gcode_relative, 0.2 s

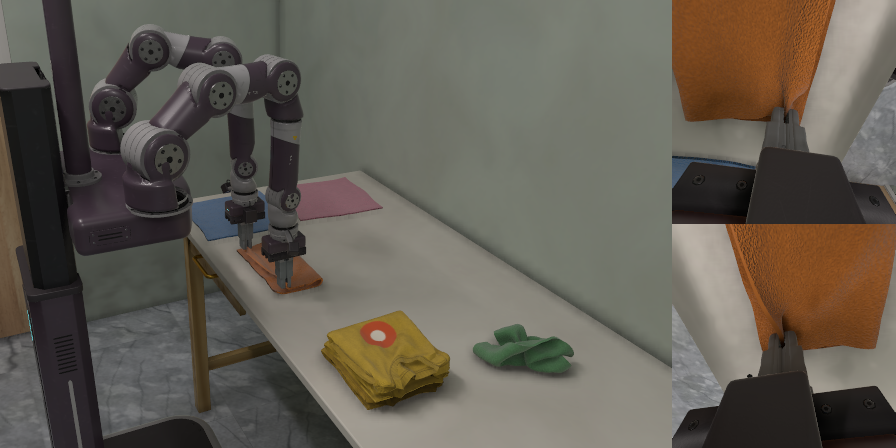R 360 -119 805, 1 0 -100, 100 2 1, 4. L 350 112 805, -1 0 -100, -100 -2 1, 3. Base. Camera -237 -1480 1648, 43 80 -42, 89 -46 3

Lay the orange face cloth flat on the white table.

T1 G91 G1 X-0.9 Y-0.3 Z0.1 A0.1 B0.1 C0.0 S0.0
T2 G91 G1 X-1.1 Y-0.2 Z0.0 A0.0 B0.0 C0.0 S1.5
